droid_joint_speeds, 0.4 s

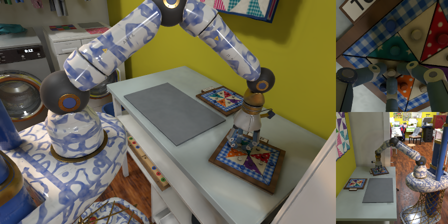R joints 26 50 -33 87 33 52 90, 416 -393 30, 1 -1 -100, -94 -35 0, 19, tips 0 -18 146, 15 9 146, -14 8 146. Torso joints 504. Base. Camera -168 -445 520, 70 43 -57, 55 -83 4

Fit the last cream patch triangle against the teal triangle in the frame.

[-0.02, -0.06, -0.03, 0.00, -0.03, 0.06, 0.02, 0.88, 0.000, 0.005, -0.003, -0.009, -0.006, -0.003, 0.009, -0.004, -0.003, 0.000, 0.000, 0.000, 0.000]
